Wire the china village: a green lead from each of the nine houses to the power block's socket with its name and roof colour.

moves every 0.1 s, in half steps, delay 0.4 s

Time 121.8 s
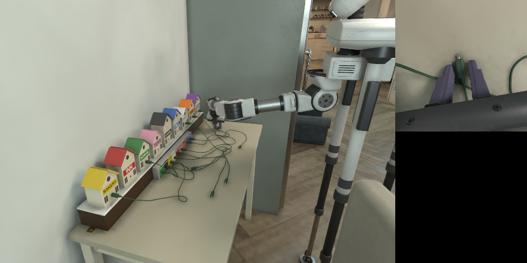C524 R531662628517587547594500466023e540592515

hold
hold
hold
R500472500
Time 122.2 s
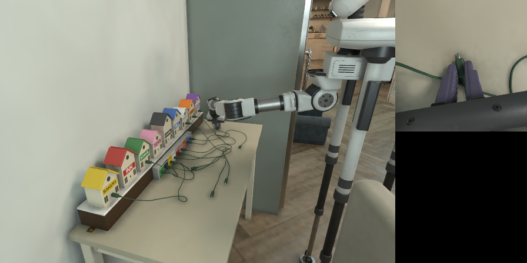C524 R531662628517587547594500466012e540592515

R500440500
R498420494500498500500e493452486
R495416487500492500500e492448477
R483426464500478500500e492446454
R469444437500462500500e494448425
R454472408500446500500e500454404
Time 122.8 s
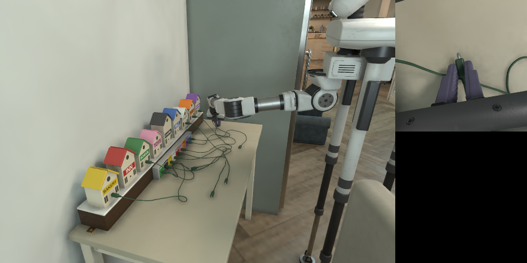C524 R531654628517587547594500466012e539586513

R446500390500436500500e508456393
R443516382502432499500e515458399
R443520382499432498500e519466410
R442516381499430498500e521474422
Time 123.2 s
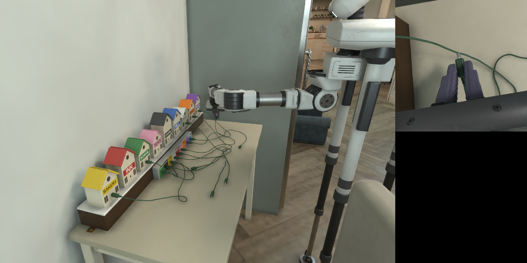C524 R526639618505587549599501488012e538575498

R443518378499430498500e523484428
R445518377500430500500e526492429
R446518379500430500500e525500438
R444520386500434500500e522508448
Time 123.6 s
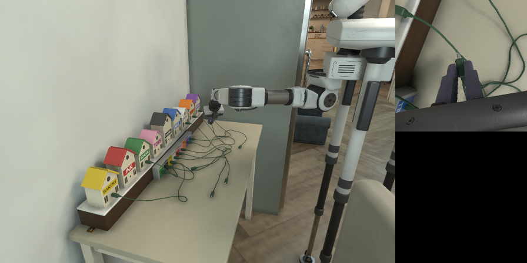C524 R515642596484587547595501532012e540568482

R443526395500440500500e516514462
R444534422500452500500e507522483
R449538452500468500500
R455538482498482501500
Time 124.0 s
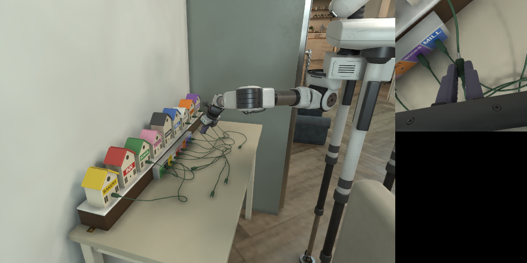C524 R501646566460586531561500579012e547567464

R464534500
R481520505
hold
hold
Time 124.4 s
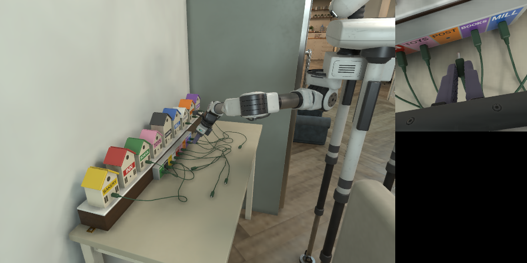C524 R491652552453586518535500594012e548571461

hold
hold
R491498503
R482496509
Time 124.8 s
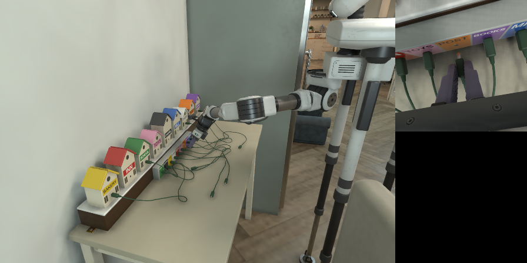C524 R486657552452586516533501595012e546575464

R482498509
R487500505e493496509
R488500502
R483500506
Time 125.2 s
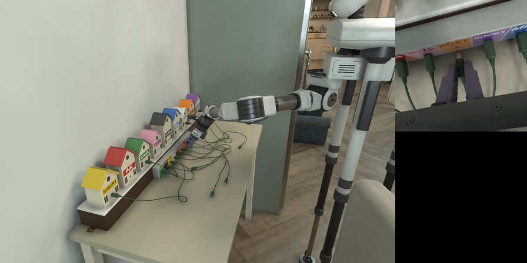C524 R485657552452586516533501595012e546575464

R481500507503500501500
R480500509
R476500509
R476500511
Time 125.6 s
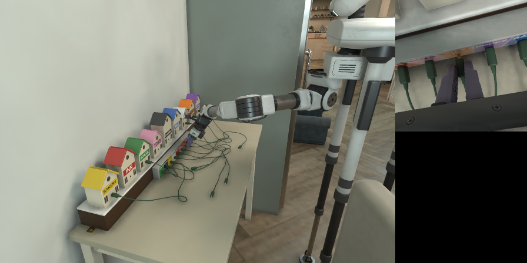C524 R482656553453587515532501595012e545575467

hold
hold
R491500505
R501500502
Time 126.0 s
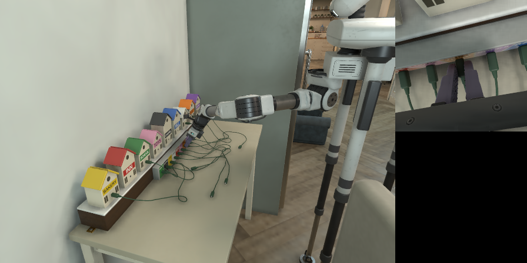C524 R481656553454588515532501595012e545575468

R503500501
hold
hold
R501500502500500500516
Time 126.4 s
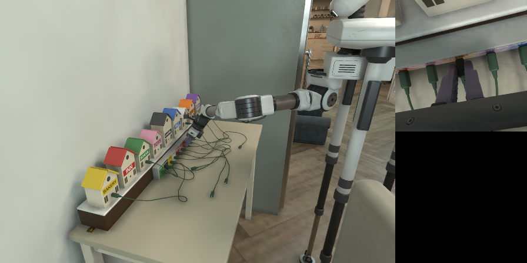C524 R481656553453587515532500595012e545575467

hold
hold
hold
hold
hold
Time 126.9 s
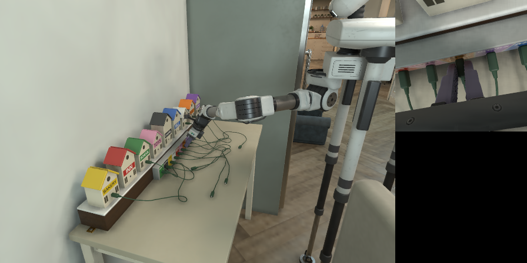C524 R481656553452587516532501595012e545576467

R509490495e504486492
R521470488500498500500e510472480
R531460468500490500500e516468469
R535464443502476499500e524474455
